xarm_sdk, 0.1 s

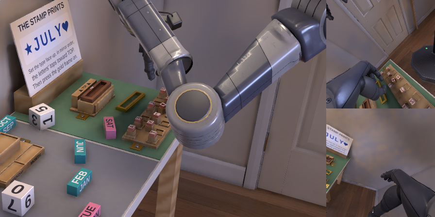R 443 -100 1150, 0 0 -100, 100 0 0, 96, tips 15 -12 123, 21 106 124, 4 106 125, -13 107 122, -28 104 102. L 429 223 920, 0 0 -100, -5 100 0, 4, tips 16 -32 123, 16 -59 124, 7 -44 74, -10 -41 65, -21 -39 59. Camera -199 1134 1451, 48 -73 -49, -81 -59 9
right.set_servo_cartesian([443.1, -99.7, 1150.0, 179.9, -0.1, 90.1])
right.set_gripper_position(850)
right.move_thumb(14.9, -12.0, 123.1)
right.move_index(21.1, 105.6, 124.2)
right.move_middle(3.9, 106.3, 125.3)
right.move_ring(-12.5, 106.7, 121.6)
right.move_little(-28.1, 104.4, 102.2)
left.set_servo_cartesian([428.6, 223.2, 919.8, 180.0, -0.1, -176.9])
left.set_gripper_position(35)
left.move_thumb(15.6, -32.2, 123.0)
left.move_index(16.1, -58.7, 123.6)
left.move_middle(6.5, -43.7, 73.7)
left.move_ring(-10.1, -40.6, 65.3)
left.move_little(-21.2, -39.1, 59.3)

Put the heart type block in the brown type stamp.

right.set_servo_cartesian([443.5, -99.4, 1150.6, 180.0, 0.0, 90.0])
left.set_servo_cartesian([427.6, 204.9, 882.1, 180.0, -0.2, -185.9])
left.set_gripper_position(0)
left.move_thumb(16.6, -48.2, 118.0)
left.move_index(18.1, -44.7, 118.6)
left.move_middle(6.5, -43.7, 71.7)
left.move_ring(-10.1, -40.6, 63.3)
left.move_little(-21.2, -39.1, 57.3)
